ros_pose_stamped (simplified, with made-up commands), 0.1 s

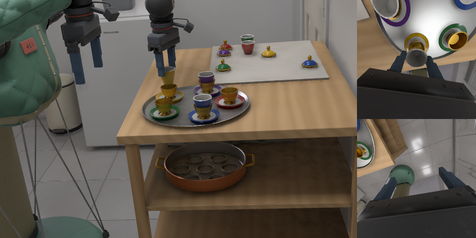R 513 -431 243, 0 0 -100, 0 -100 0, 110. L 597 -28 106, 0 0 -100, -34 -94 0, 53. Base. Camera 973 -1500 594, -22 89 -40, 98 19 -9
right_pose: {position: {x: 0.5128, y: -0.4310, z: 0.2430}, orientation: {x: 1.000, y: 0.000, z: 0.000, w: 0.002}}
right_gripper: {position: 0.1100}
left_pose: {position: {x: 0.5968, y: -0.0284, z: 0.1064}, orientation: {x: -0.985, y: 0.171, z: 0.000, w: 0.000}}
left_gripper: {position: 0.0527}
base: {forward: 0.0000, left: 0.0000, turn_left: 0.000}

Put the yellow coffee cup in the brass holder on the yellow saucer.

right_pose: {position: {x: 0.5126, y: -0.4314, z: 0.2428}, orientation: {x: 1.000, y: 0.000, z: 0.000, w: 0.002}}
left_pose: {position: {x: 0.5970, y: -0.0289, z: 0.0922}, orientation: {x: -0.985, y: 0.171, z: 0.000, w: 0.000}}
left_gripper: {position: 0.0427}
